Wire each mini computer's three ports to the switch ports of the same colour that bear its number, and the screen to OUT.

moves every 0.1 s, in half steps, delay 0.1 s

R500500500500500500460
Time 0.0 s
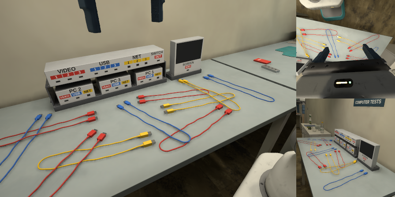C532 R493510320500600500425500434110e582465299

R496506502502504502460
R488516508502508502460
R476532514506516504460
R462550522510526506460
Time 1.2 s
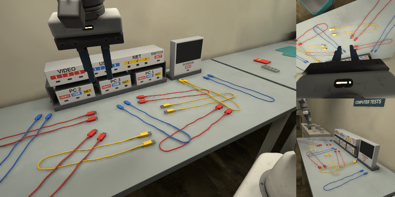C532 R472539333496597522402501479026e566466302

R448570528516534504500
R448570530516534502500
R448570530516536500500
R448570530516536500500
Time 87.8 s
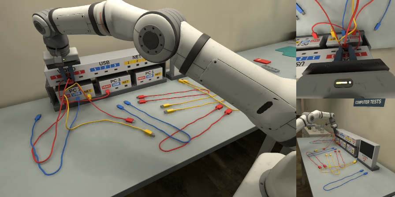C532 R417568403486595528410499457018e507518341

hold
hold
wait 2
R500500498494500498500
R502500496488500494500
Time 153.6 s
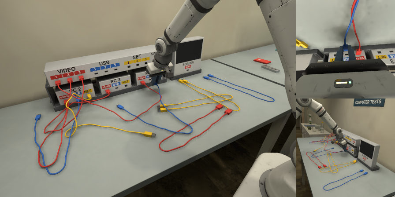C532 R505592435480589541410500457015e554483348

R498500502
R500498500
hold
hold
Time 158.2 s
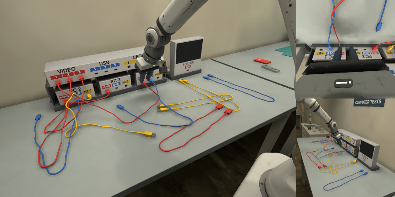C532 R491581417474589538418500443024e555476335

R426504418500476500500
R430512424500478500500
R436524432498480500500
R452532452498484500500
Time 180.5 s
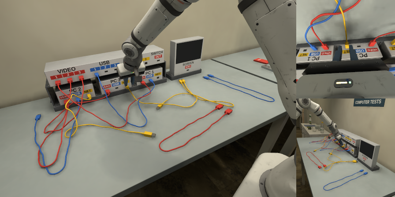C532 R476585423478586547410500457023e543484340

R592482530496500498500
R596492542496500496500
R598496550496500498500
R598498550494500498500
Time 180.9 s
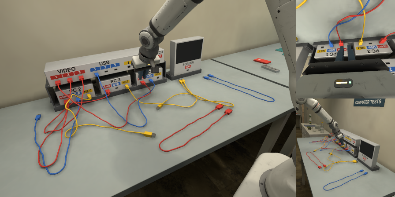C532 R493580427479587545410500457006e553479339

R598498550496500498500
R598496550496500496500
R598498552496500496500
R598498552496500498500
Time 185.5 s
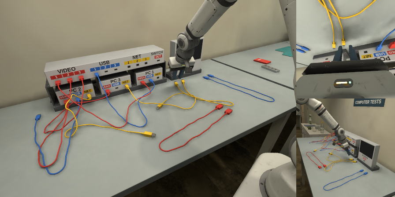C532 R534589440492589545402500482021e565479347

R502500496500506500500
hold
hold
hold
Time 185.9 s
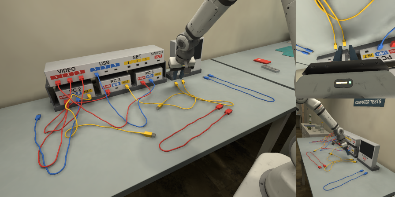C532 R535589439494589545401500487021e565479346

R500508508
R502518518500502500500
R502532530
R502538534500504500500
R502540528
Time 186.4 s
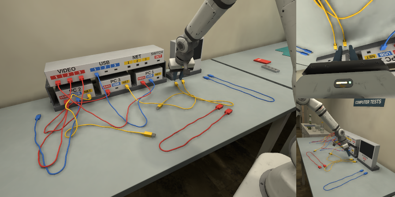C532 R535593442495589545401500488021e564481349

R502536518
R502532506
R500526502
R500514500
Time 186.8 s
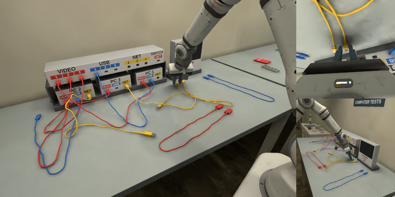C532 R535600446495589545401500489021e562486356

R500504500
hold
R500500500500500500479
hold
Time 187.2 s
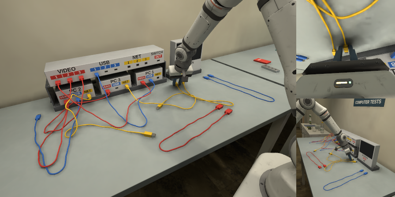C532 R535602446495589545401500489021e562486357

hold
hold
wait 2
R502484496
R502468490
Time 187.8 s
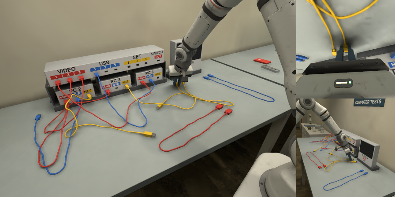C532 R535602446495589545401500489013e562486357

R496452476500494500500
R488446462500486500500
R474446446500478500500
R462454434500470500500
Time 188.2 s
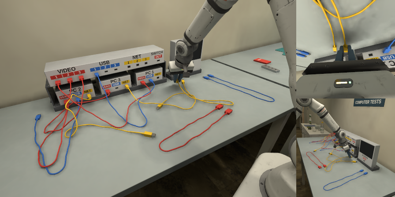C532 R534594442493589545401500485013e564481350

R452468434500466500500
R448482444500464500500
R450504478500474500500
R456524514500484500500
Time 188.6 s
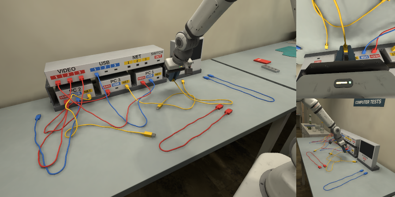C532 R526587430484589543407500464013e565476340

R464534540
R472528548
R480516542
R486506532
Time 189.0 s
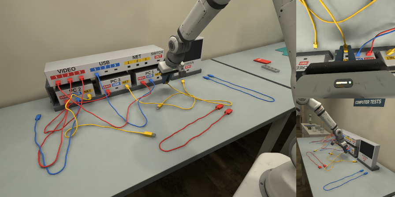C532 R518592435481589541410500457013e560481347

R492502518
R496498508
hold
hold
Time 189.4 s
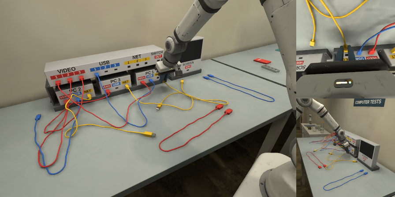C532 R516593440481589542410500457013e559483350

R500500500
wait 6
R496500510
R490500520
R488500524
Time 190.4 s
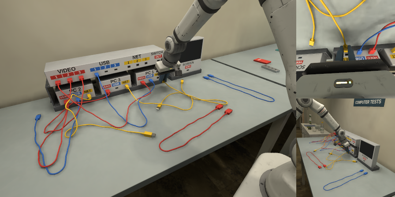C532 R515593441481589542410500457013e559483351

R488500522
R490500520502500502500
R490502520504500502500
R490502520504500502500
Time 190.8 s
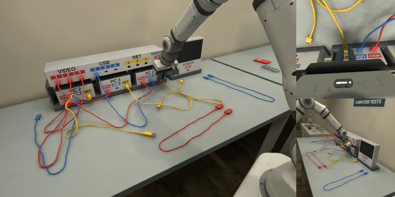C532 R513593445480589542410500457013e557486354

R488502522506500502500
R486504526
R484504530508500504500
R484504530
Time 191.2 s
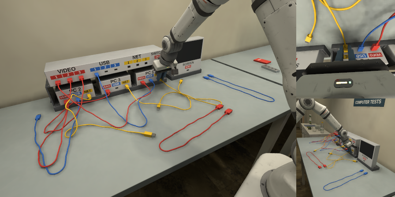C532 R513593447480588542410500457013e556487355

R488504526
R490502520506500502500
R494502512502500502500
R498500506500500500500
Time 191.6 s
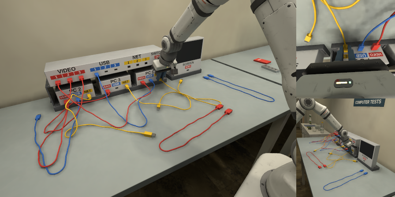C532 R512593447480588543410501457013e556487355

R500498500500500500500
R502498498500500500500
hold
hold
R498500504502500500500
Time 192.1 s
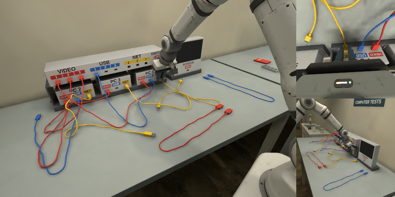C532 R512593447480589542410500457013e557487355

R496502510504500502500
R492504516
R490506522506500504500
R486508528508500504500
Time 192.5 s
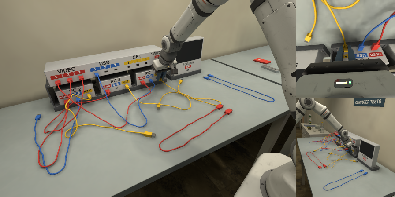C532 R512593447480588542410500457013e556487355

R484510532510500504500
R484510534
R484510532508500504500
R488506524504500502500
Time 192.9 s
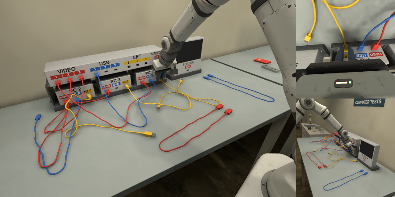C532 R512593447480588543410500457013e556488356

R492504516502500500500
R496502508498500500500
R500500502496500498500
R500500500
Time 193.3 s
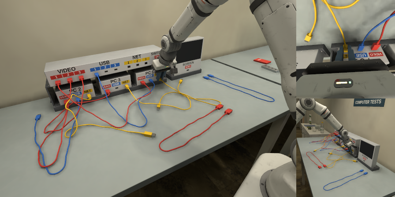C532 R512593447481589541410500457013e556488356

R500500500
hold
hold
R500500500500500500510
hold
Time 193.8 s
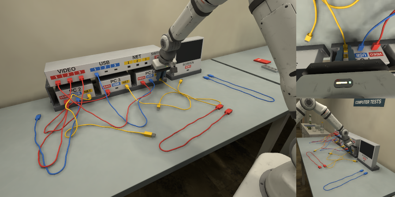C532 R512593447482590540410501457013e556487356

hold
hold
R504492494
R508480486
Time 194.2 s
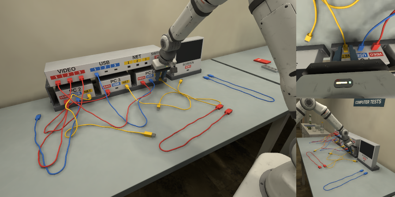C532 R512593447482590540410501457023e556487356

R512464472500496500500
R516452460498490500500
R516448454498480500500
R514458456498470500500
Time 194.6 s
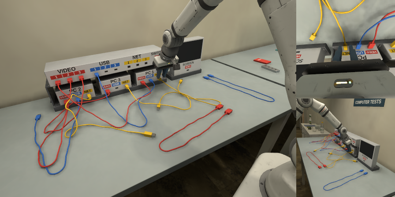C532 R514587442480590539411500454023e559483350

R508476464498464500500
R500490474498462498500
R498498478496460498500
R498500480498460498500
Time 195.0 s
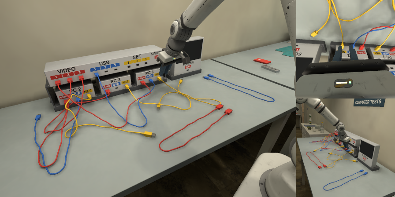C532 R516581435472590533424500435023e564478344

R498500480498460498500
R496500480498460498500
R496502480498460498500
R500502480498462498500
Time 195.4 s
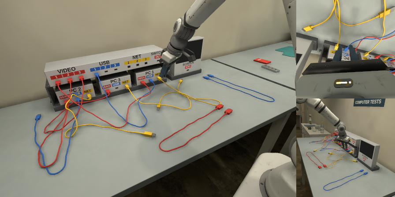C532 R515581431466591523445500417023e565478345

R498502480498462496500
R498500480500460496500
R496502482500460498500
R498500480500462498500
